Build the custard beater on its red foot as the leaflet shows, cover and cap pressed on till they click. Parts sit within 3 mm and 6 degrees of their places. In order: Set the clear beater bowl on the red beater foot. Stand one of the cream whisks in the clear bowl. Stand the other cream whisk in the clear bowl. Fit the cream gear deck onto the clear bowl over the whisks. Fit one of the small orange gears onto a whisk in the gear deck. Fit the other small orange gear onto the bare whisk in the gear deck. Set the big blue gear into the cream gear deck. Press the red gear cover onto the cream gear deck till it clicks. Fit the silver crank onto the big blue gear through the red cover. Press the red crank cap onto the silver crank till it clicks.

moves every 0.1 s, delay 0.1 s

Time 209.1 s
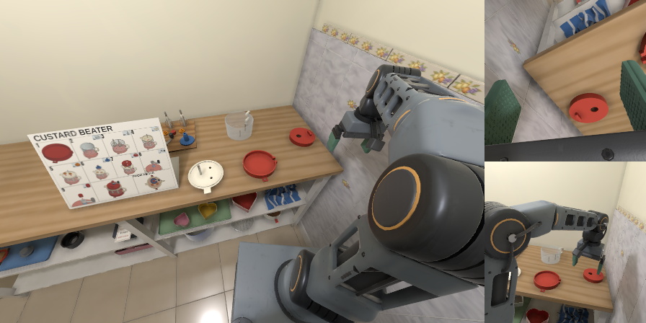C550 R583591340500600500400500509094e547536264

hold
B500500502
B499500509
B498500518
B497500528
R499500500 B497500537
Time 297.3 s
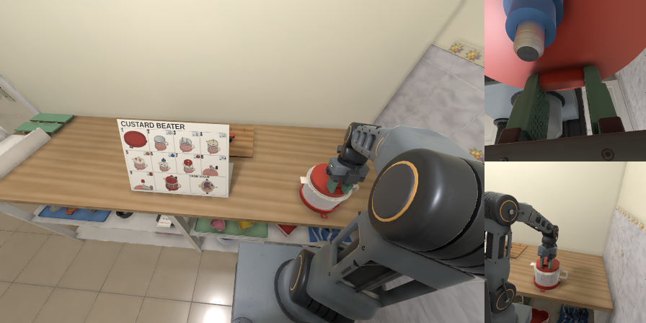C550 R580621321498597474600500491035e548537266

hold
hold
R500506500500500500500
R500503500502500500500
R500501500
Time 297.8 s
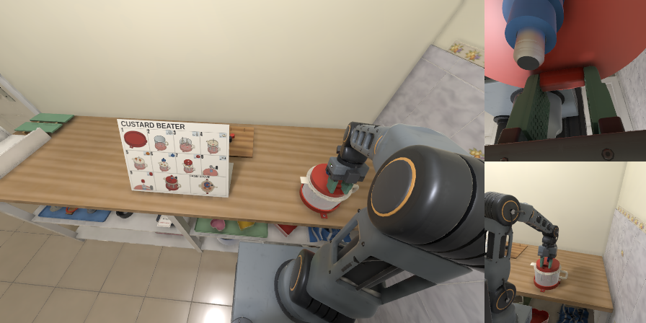C550 R580621321498596472600500491035e549537267

R500498500503500500500
hold
hold
hold
hold
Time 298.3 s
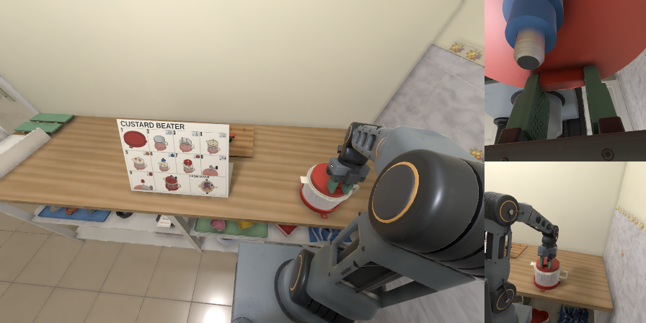C550 R580621321498597474600500491035e548537265

hold
R500500500
R500502500500500500510
R500502500500500500509
hold
R500501500
R500498500
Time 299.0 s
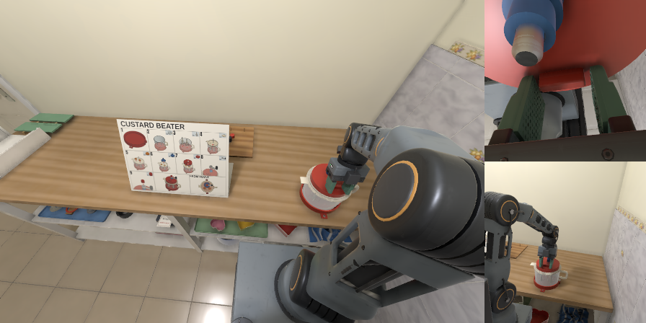C550 R580622321498597474600500491045e548537266

R500490500
R500481502
R499472509502499500500
R497468519504497500492
R492471535507494500500
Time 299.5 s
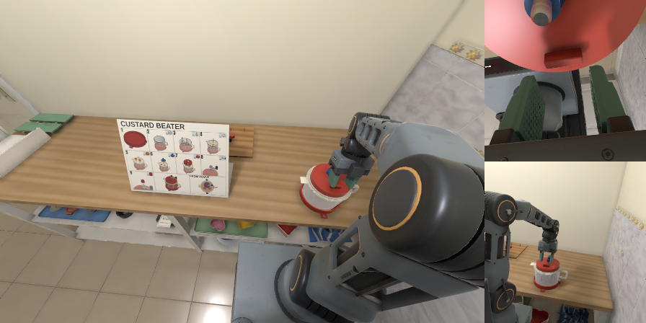C550 R580613323498597476600500492039e547536264

R486478550510492499500
R480487561512491500500
R475495565514491501500
R470502566514490501500
R465506564514490501500
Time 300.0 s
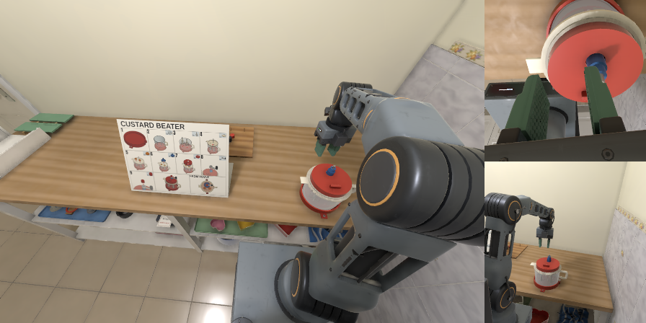C550 R571604351500600495600500507036e548538272

R460509562515491502500
R456512559515492502500
R453514555514492502500
R450516552514492503500
R448517548513492504500
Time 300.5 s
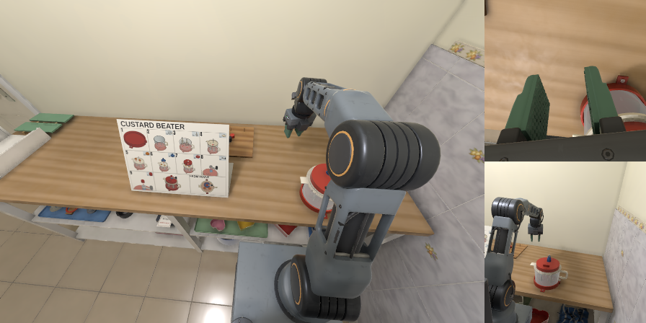C550 R549609382497598519597499523036e546543289

R446517544513492504500
R443519541513492504500
R440521537513493505500
R439522533512493505500
R438523529512493505500
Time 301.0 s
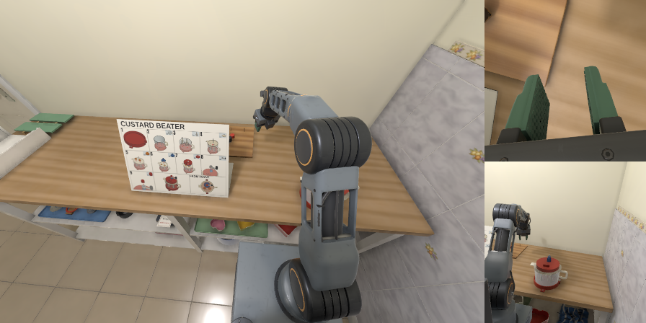C550 R520619404486591539594499535036e538551303

R437525525512493505500
R438527521511494506500
R444528516510495506500
R455527511508496505500
R472523505505497503500
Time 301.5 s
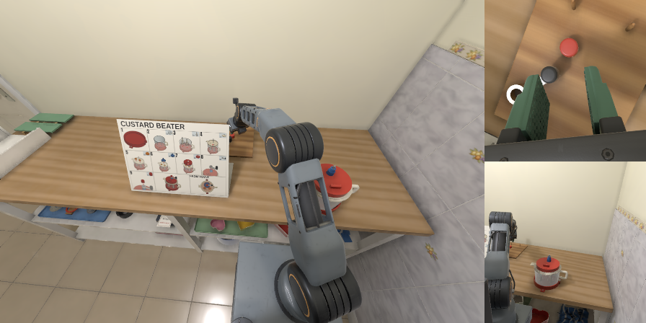C550 R489632416473581553589500545036e527563313

R487518502
R496511500
hold
hold
hold
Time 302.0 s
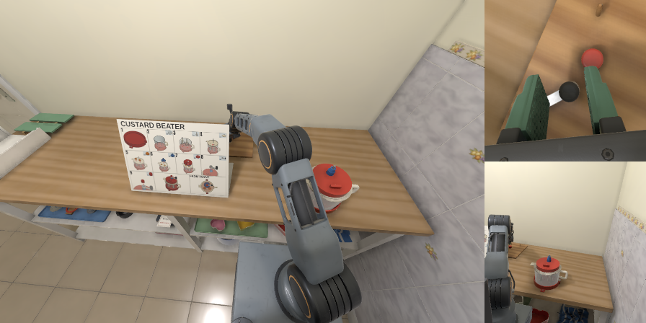C550 R484638417471579554588500547036e523567316

R500504500
R500508500
R500515500
R501519501
R501517500
R500511500
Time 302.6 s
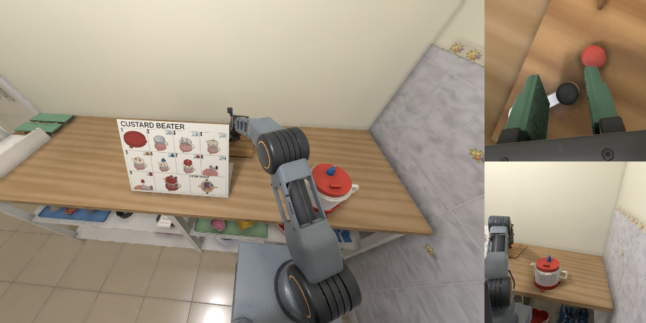C550 R484644417471579554588500547036e523569317

R500505500
R500502500
hold
R500500500500500500464
R500500500
hold
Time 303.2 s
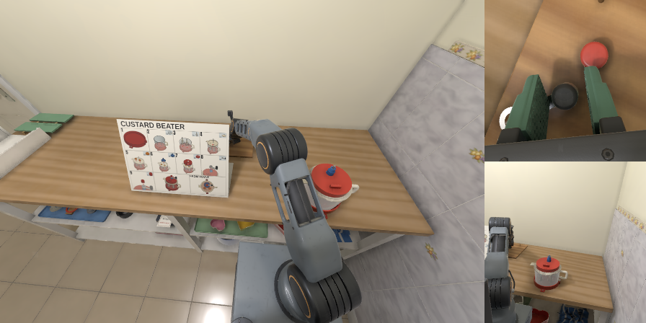C550 R484647417471579554588500547036e523571318

hold
hold
hold
hold
hold
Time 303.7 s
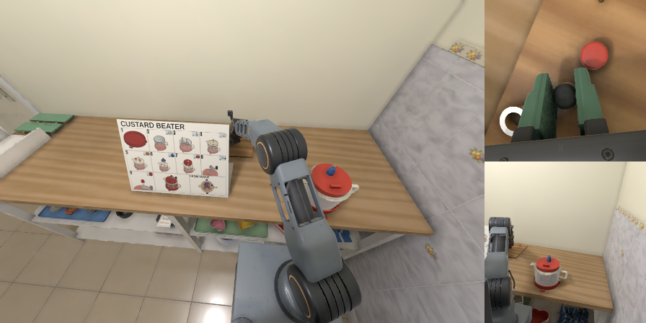C550 R484647417471579554588500547020e523571318

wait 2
R501493500
R503485500
R514477501500502500500
R528473501499505500500
R544469500499507500500
R555466498499509499500
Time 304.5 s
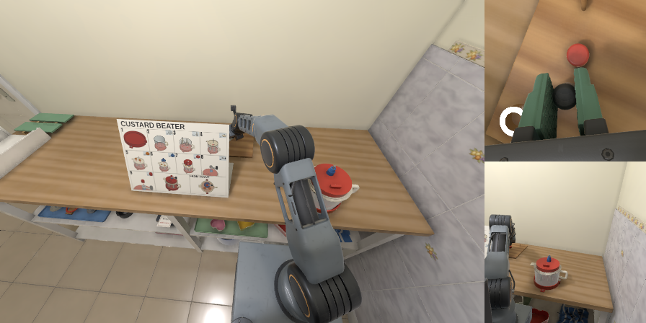C550 R489638417472579555590500544020e526566315

R561466495499510499500
R564468492499511499500
R565470488499511499500
R565472484499511500500
R563474479499511500500
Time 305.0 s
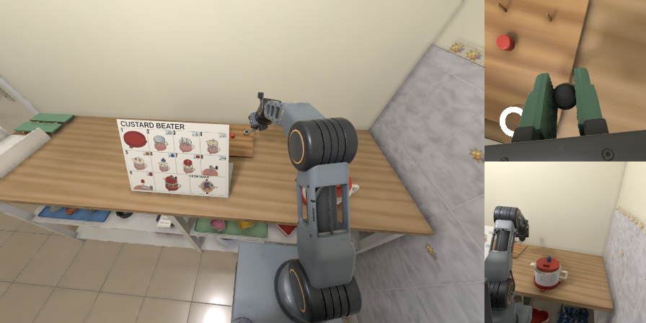C550 R521622413483580558596500528020e538554305

R562475475498511499500
R561476471498512499500
R560478468498512499500
R558481463499512499500
R555483459499513500500
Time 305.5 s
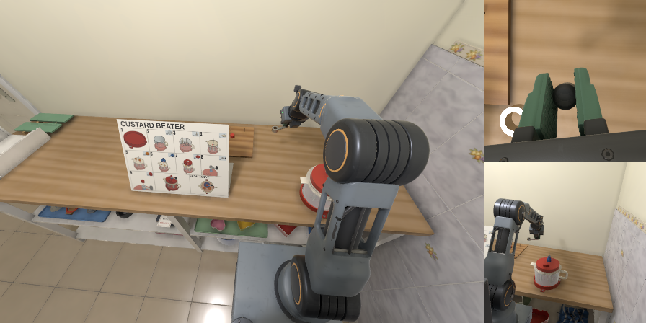C550 R553609399496581559600500507020e547544290

R553484454498513500500
R551487451498513499500
R547490447498514499500
R544493443498514500500
R540496440498515500500
